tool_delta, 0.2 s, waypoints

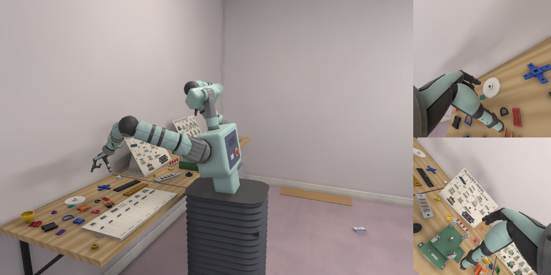R -28 287 1970, 0 100 0, -94 0 33, 81, tips 13 -10 103, 18 89 104, 3 90 105. L -569 522 1457, 0 100 0, 100 0 2, 61, tips 13 10 103, 13 -89 104, 5 -36 63. Base. Camera 687, 0 22 97, 100 -1 0

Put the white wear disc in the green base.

R498499501500500500500 L501501500500500500501t500500500i500500500m500500500 B520521468
